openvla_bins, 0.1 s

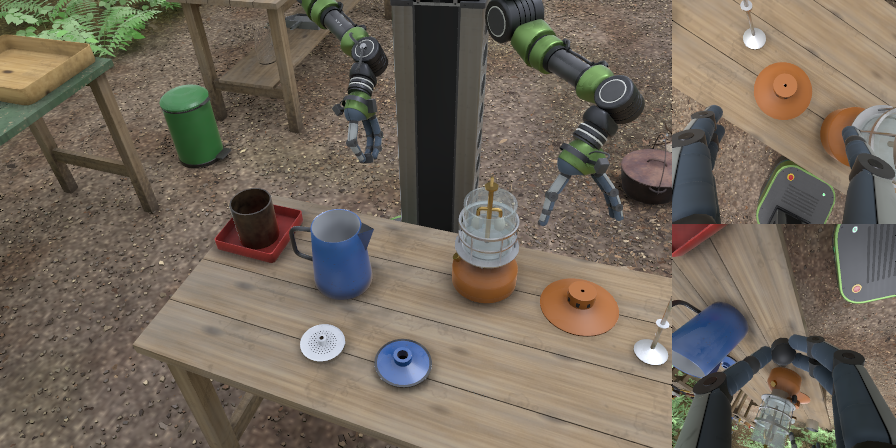R 75 -169 1424, 16 94 29, 62 -32 72, 18, tips 0 -20 144, 12 14 146, -12 15 146. L 494 -17 1180, 9 96 26, -100 9 0, 126, tips 0 75 145, 12 -74 147, -12 -74 147. Base. Camera 1002, -11 -74 -66

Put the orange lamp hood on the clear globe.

128 128 128 128 128 128 6 128 128 128 128 128 128 128 128 128 127 143 128 129 122 120 255 128 128 128 128 128 128 128 128 128 128 128 128
